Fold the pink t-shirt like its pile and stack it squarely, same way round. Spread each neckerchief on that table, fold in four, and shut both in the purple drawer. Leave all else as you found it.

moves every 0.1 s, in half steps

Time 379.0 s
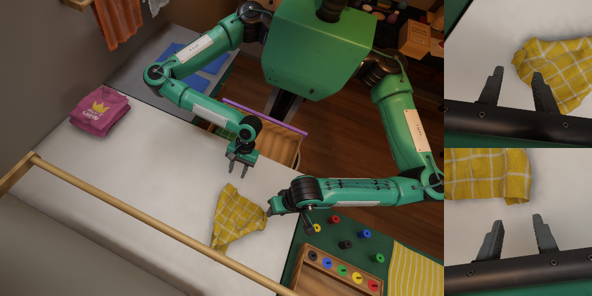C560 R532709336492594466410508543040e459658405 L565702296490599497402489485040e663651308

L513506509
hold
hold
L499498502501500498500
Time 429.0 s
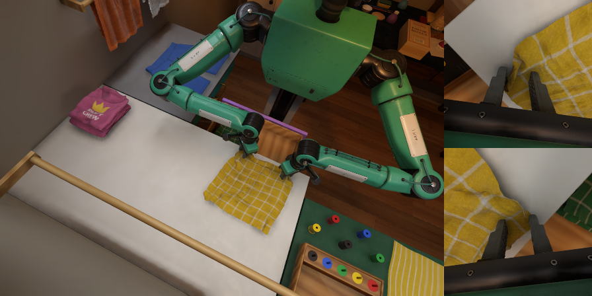C560 R543725368501600501467499594031e461672411 L589724341499600500407499464032e678667316

R500502500
hold
R500502500499500502490 L500500500500500500490
R502504496 L496502500
R503502495500500500493 L494502499500500500492
R502502496
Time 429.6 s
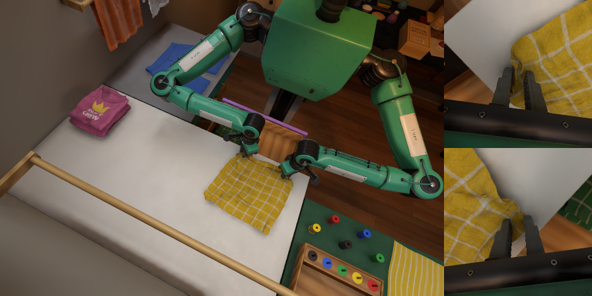C560 R543725368500600501467499594018e461672410 L588724341499600500407499464018e677667316

R501502498498500499503 L500502500501500498503
hold
L499502502500500500500
hold
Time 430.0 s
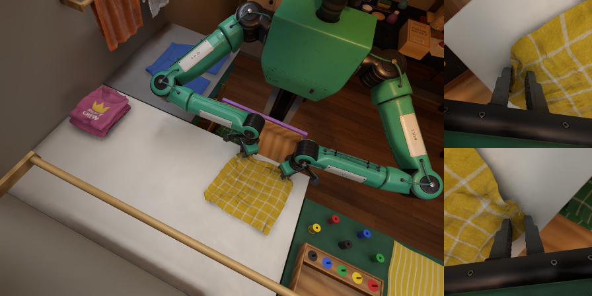C560 R543725367501600501467499594018e461672411 L588724341500600500407500464020e677667316

hold
hold
hold
R500504500500500500490 L499502502500500500490
R501502498500500500490 L496502500500500500490
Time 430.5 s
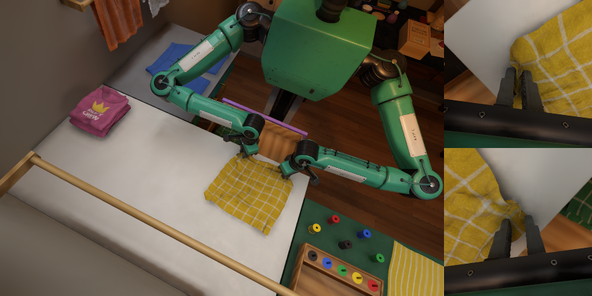C560 R543725367501600501467499594011e461672411 L588724341499600500407499464010e677667316

R502502496500500500490
hold
R500502500499500502504
L499502502
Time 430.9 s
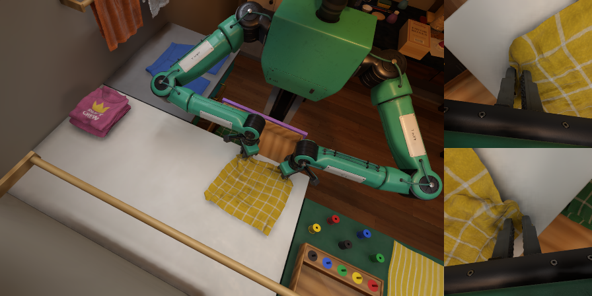C560 R543725367500600501467499594012e462672410 L587724341500600500407500464010e676667316

hold
L499502502500500500503
hold
hold
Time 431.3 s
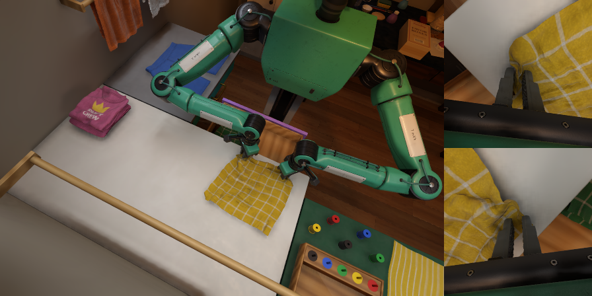C560 R544725367500600501467499594013e462672410 L587724340500600500407500464013e676667316

R501502503500500500494 L499502502500500500494
R500504500500500500494 L497504501500500500494
R502504496 L497504501
R502502496500500500495 L497502501500500500495
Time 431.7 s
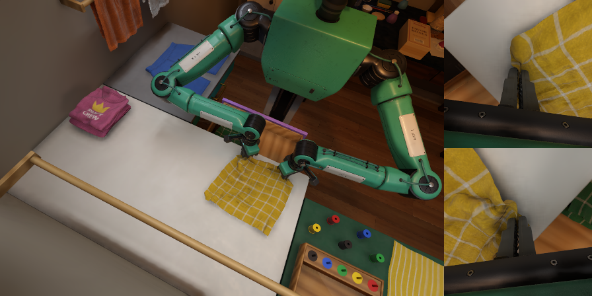C560 R544725366500600501467499594003e462672410 L587724340500600500407499464004e676667316

hold
hold
hold
hold
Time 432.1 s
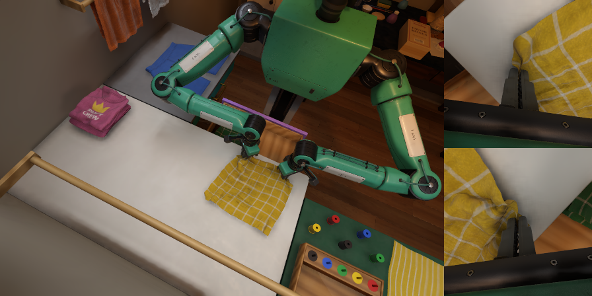C560 R544725366500600501467499594001e462672409 L587724340500600500407499464003e676667316

hold
hold
hold
hold
hold
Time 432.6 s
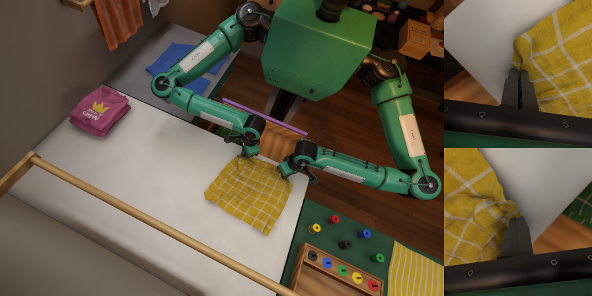C560 R544725366500600501467499594000e462672409 L587724340500600500407499464003e676667316

R494502506
R489502512
R487502516
R487502516
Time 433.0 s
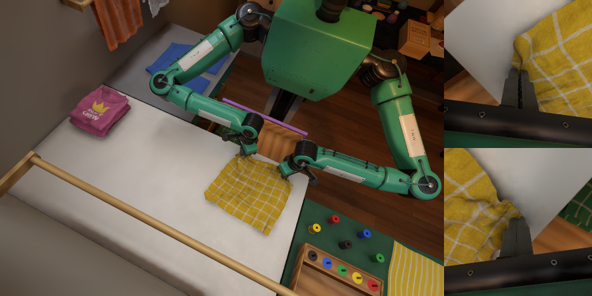C560 R542725368500600501467499595000e461672411 L587724340500600500407499464003e676667316

R484502517
R484500517
R485500515
R487502516
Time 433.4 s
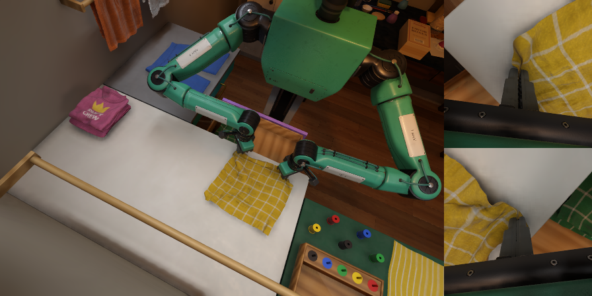C560 R539725371500600501467499594000e458671415 L587724340500600500407499464003e676667316

R492502511
hold
hold
R499490502
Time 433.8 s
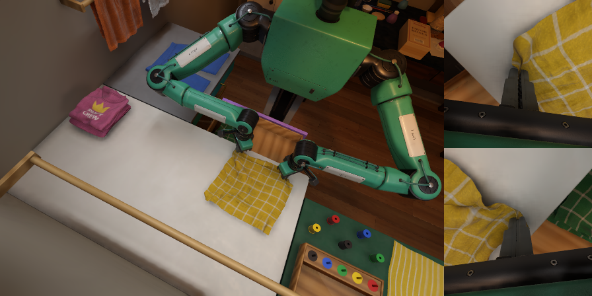C560 R538725372500600501467499594000e457671417 L587724340499600500407499464003e676667316

R499482502
R501476498
R502472496
R505474491
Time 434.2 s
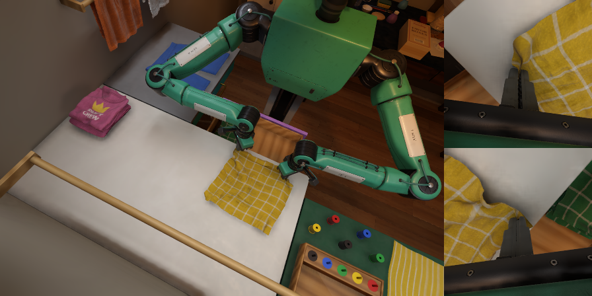C560 R538720371500600501467499595000e457669416 L587724340500600500407499464003e676667316

R508480486
R506488489
hold
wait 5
R500500500
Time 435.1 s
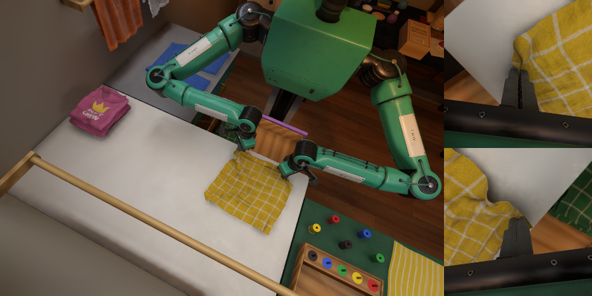C560 R539718369500600501467499594000e458668413 L587724340500600500407499464003e676667316

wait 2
R501500503
hold
R499496497498502499500 L498494499501500498500
R497494494500504500500 L496486495501498498500
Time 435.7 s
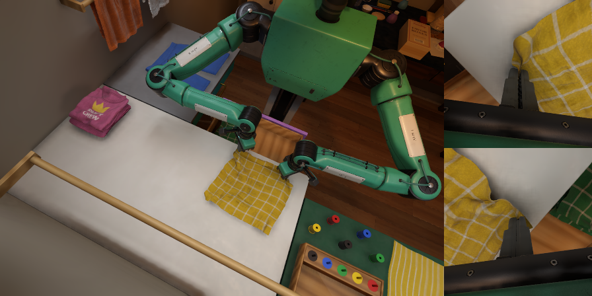C560 R538718369500600500468500595000e458668414 L586724340500600500407500464003e675667315

R494492490500506500500 L492480489501496498500
R492492489500506500500 L491476486501494498500
R490490485500508500500 L491474486501492498500
R489486483502512501500 L489472483502490496500
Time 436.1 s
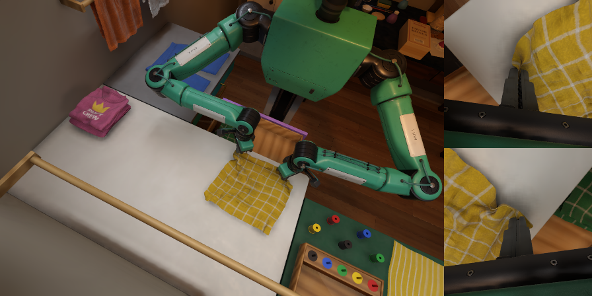C560 R536716365500600501474499596000e457667413 L584719337502600501409502459003e673665314

R487482477504514502500 L487470477502486496500
R485480474504516502500 L485468474502482496500
R483480473504518502500 L485468474502480496500
R483478473504520500500 L485468474500480496500
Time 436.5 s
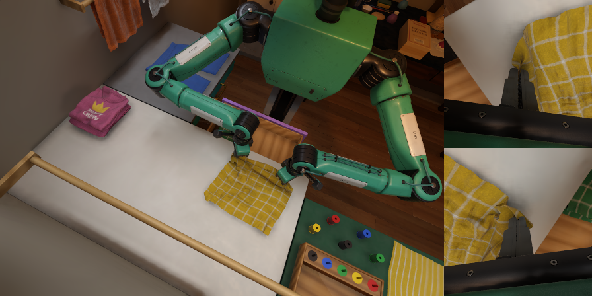C560 R533712359499600505486495599000e458665411 L581712330504600503415505447003e670663312

R483474473504520500500 L485468474500480496500
R484470471504520500500 L483464473503480495500
R484466471504520500500 L482462470505480496500
R482464470504522500500 L482462470502478496500
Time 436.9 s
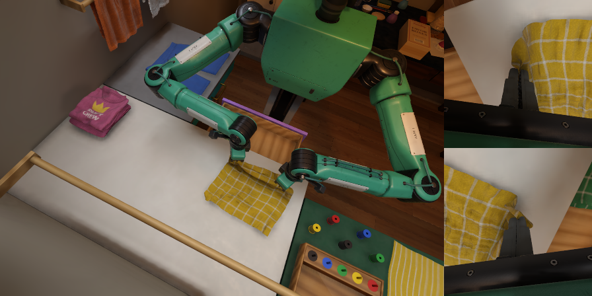C560 R529706353501600509502491600000e458662408 L577704324507600507425509435003e665659311

R482464470504522500500e502474483 L482466470502478496500e478480490
R482468470504524500500e498464483 L482472470503478495500
R482478470505524498500e496460486 L482482470505476496500
R480490469505524498500e502476488 L480492469504474497500
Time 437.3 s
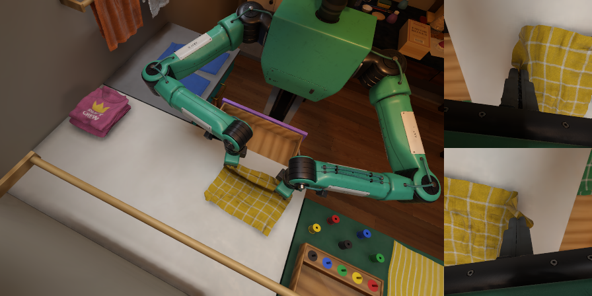C560 R525700346503599512519487597000e458655405 L573699317508599511438514423003e661656309

R480504469507526499500e506496489 L482504470504472497500
R482518470507528499500 L483516468505472496500
R482526470506530497500 L483528468506470497500
R482532470506530497500 L482534470506470497500
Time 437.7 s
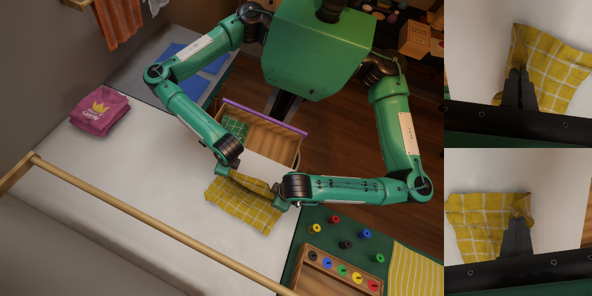C560 R521704339507598516537482591000e459656403 L569703311508598516454518413002e657658309

R482534470506530497500 L483534473506470497500
R483534473506530497500 L483532473505470498500
R483532473505532496500 L483532473505470498500
R484530471505532496500 L483530473507468499500
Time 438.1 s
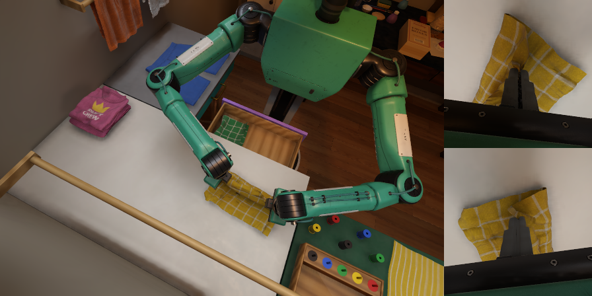C560 R516712332515597519559476577000e461660402 L565712303505597524478525406002e653662310

R483528473505532496500 L483528473507468499500
R485526474505530496500 L486528475507470499500
R485524476502522496500 L487524477504478500500
R488522480502514496500 L488520480502486501500
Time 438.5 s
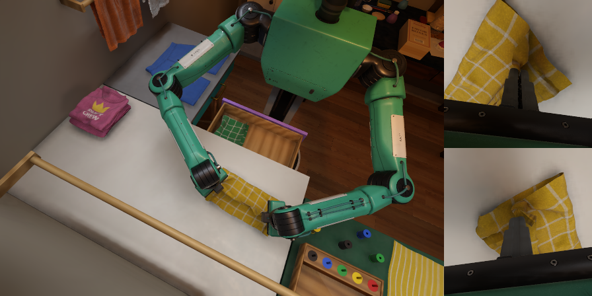C560 R513719326522596519572471563000e463663401 L562718297500595530497530405002e650665312

R489518483 L489516483
R491514484500502500500 L491514484500498500500
R491510486 L491512486
R495508488 L492510489
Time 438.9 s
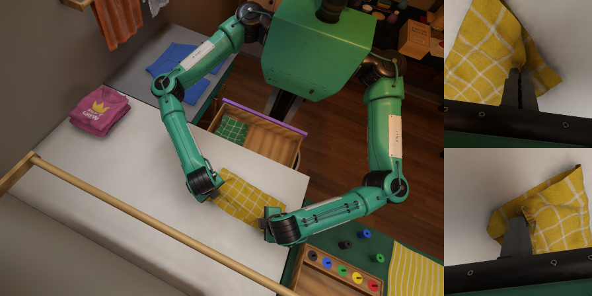C560 R510722322523596519573470562000e465664399 L559721294500595530499530405002e646666312

R497504494 Le487496500
hold
hold
L502498501
hold
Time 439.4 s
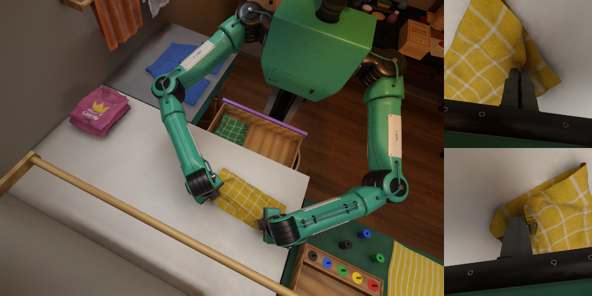C560 R510722322523596519573471562000e466664399 L559721293500595530499530405002e645666312

hold
R502496501
hold
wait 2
R497494496 L500496500
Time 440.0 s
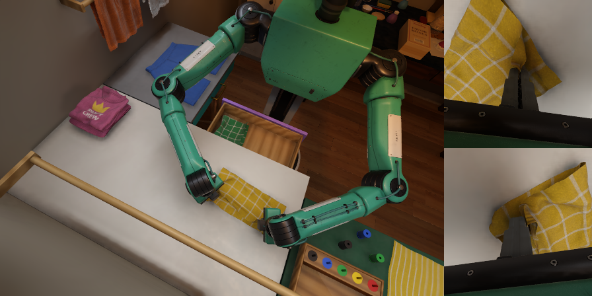C560 R510722322523596519573471562000e466664399 L559722293500595530499530405002e645666312

R491490491 L500494500
R488490489 L499494502499498497500
R490494490 L499494502
R491498491 L497496501498500499500
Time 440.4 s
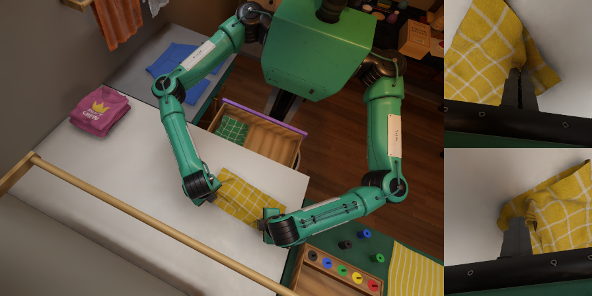C560 R508721319523596519573471562000e467663397 L559721293501595530500530405002e644665312

R491502491499500502500 L498498499497500501500
R495506493498500504500 L499500502497500501500
R497506494 L501500503497500501500
L502500501
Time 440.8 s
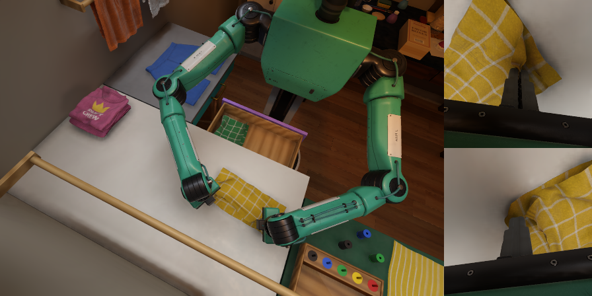C560 R506722317521596518573472562000e468663396 L558721293500596528499528404002e644665312

hold
hold
hold
R501498503494500506540 L501498503493498501540
R501496503490502510540 L500496504487498500540
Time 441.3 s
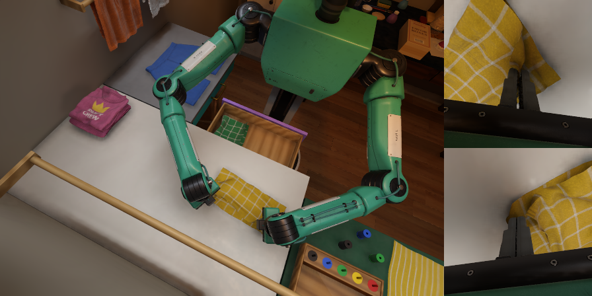C560 R506722317520597517574474562011e467663396 L558721292500597526500526403015e645665312

R503494504488504514540 L502494505482498500535
R501494503487504516500 L501494503478496499500
R501496503486504518500 L501496503478496499500
R502496501486504518500 L500494504479498500500
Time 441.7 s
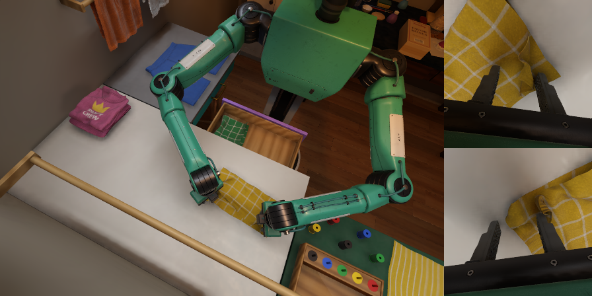C560 R506722317509599507578489562051e465661399 L558720293500599511502511401050e648664311

R502494501488502514500e498506504 L497494505481498501500e500536513
R501494503490502510500e502516505 L501496503484498500500e493572530
R501498503494502508500 L504498502491498500500e491558525
hold
